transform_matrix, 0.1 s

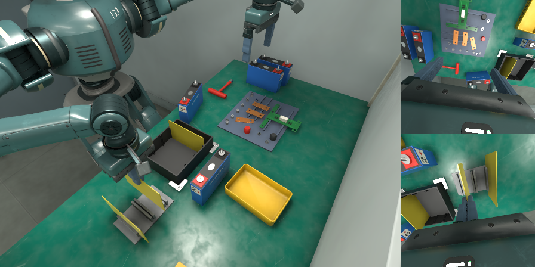R 463 -197 944, 0 -1 -100, 6 -100 1, 1. L 479 290 1080, 0 -1 -100, 0 -100 1, 110. Base. Camera 791 -312 1425, -47 49 -73, 76 65 -4
right matrix: 0.998 0.058 0.000 0.463 0.058 -0.998 -0.010 -0.197 -0.001 0.010 -1.000 0.944; gripper: 0.001
left matrix: 1.000 0.002 -0.005 0.479 0.002 -1.000 -0.006 0.290 -0.005 0.006 -1.000 1.080; gripper: 0.110
base: 0.000 0.000 0.000

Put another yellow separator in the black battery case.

right matrix: 0.998 0.058 -0.004 0.446 0.058 -0.998 -0.010 -0.142 -0.004 0.009 -1.000 0.958; gripper: 0.000
left matrix: 1.000 0.001 -0.005 0.480 0.001 -1.000 -0.006 0.291 -0.005 0.006 -1.000 1.080
